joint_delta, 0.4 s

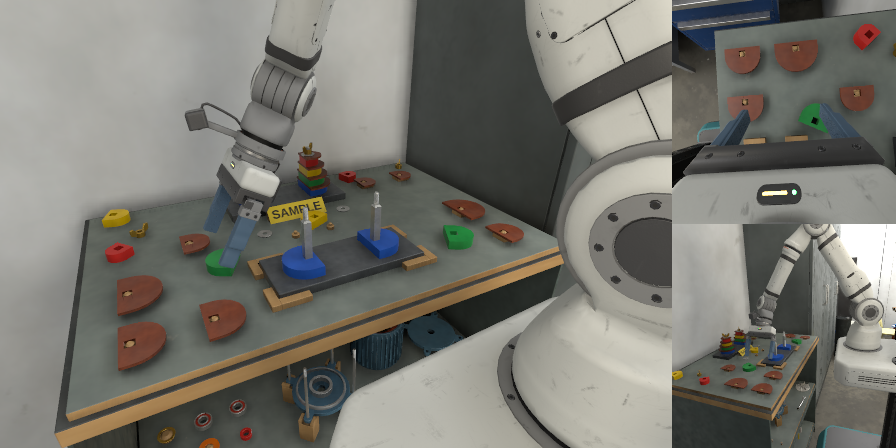R joints -13 28 124 57 35 56, 480 205 93, 1 49 -87, 100 -4 -1, 101. Torso joints 507. Base. Camera -33 296 372, 78 -42 -46, -48 -88 -1

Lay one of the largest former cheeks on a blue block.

R394576406533465573500 B500500500
